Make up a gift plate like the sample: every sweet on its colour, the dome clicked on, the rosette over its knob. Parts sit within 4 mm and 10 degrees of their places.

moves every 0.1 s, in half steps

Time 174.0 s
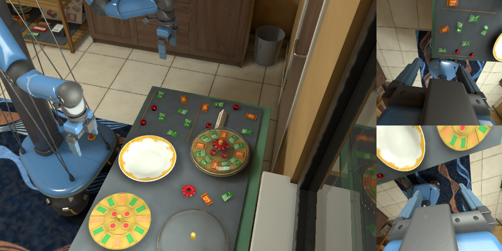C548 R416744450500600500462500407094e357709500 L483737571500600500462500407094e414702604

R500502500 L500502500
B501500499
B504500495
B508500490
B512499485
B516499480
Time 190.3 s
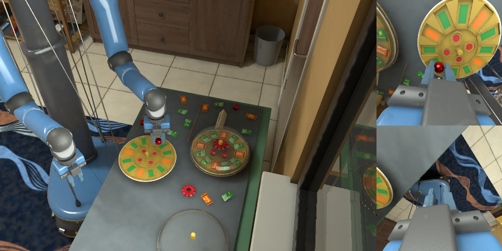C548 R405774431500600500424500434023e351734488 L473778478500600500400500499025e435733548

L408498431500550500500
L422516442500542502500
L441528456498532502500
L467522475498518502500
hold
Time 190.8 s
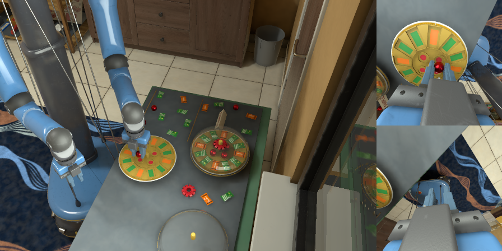C548 R405774431500600500424500434023e351734488 L457782466500600500404500528025e432732542

hold
hold
hold
hold
hold
L500516498
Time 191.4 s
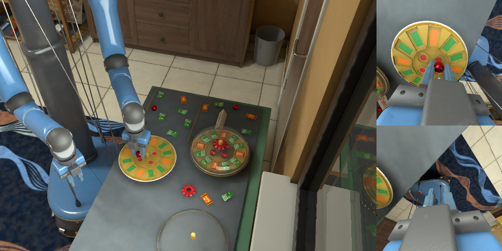C548 R405774431500600500424500434023e351734488 L457782466500600500404500528025e432732542

L502528498500498500500
L502528498
L500524498
L500518500
L500510500500500500505
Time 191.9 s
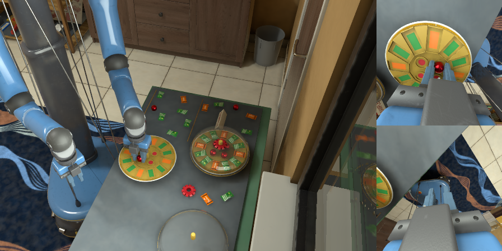C548 R405774431500600500424500434023e351734488 L457788466499600500404499527025e432732542

hold
hold
hold
hold
hold
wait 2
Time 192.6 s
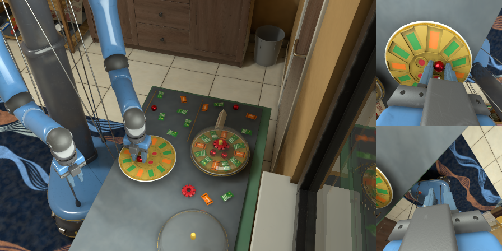C548 R405774431500600500424500434023e351734488 L457788466499600500404499527030e432731542

hold
hold
L500472500
L504440508500498500504
L524430551500494500500
L543438599500488500500
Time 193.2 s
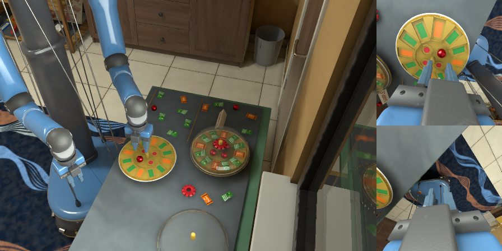C548 R405775431500600501424500434023e351734488 L459777470500600500403500525034e432732545

L551462617500486500500
L554486618502486500500
L553506616502486500500
L553520614502486498500
L551530613502486498500
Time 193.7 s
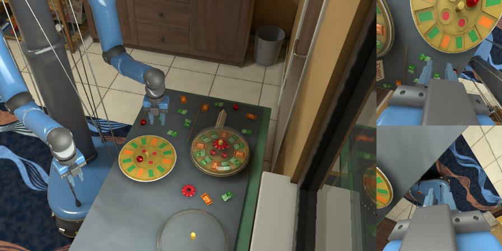C548 R405774431500600500424500434023e351734488 L474773502500600500401500512034e427735563

L549534613502486500500
L551534613500486500500
L551536615500486498500
L551538613502488498500
L551540613502488498500
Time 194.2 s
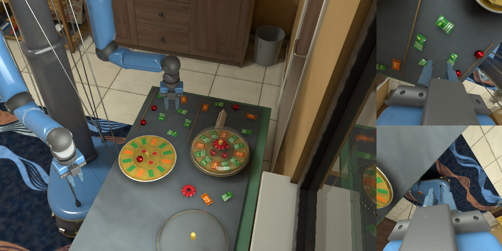C548 R405774431500600500424500434023e351734488 L489783535499600499400499499034e418735570

L551540613502486498500
L549540609502486500500
L543538595502488500500
L534532575502492498500
L519520543502496498500
